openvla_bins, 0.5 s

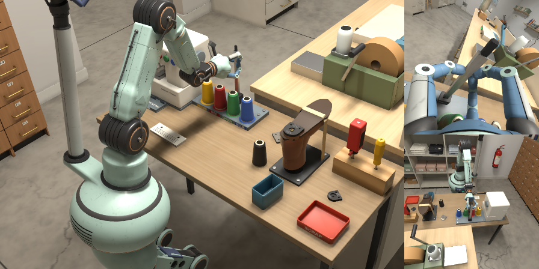R 144 -289 1929, 71 -29 64, 70 40 -60, 10, tips 0 -21 132, 6 7 131, -7 7 130. Base. Camera 2025, -7 -77 -63

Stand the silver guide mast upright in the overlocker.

125 129 125 128 128 128 35 128 107 142 136 144 136 123 143 133 128 128 128
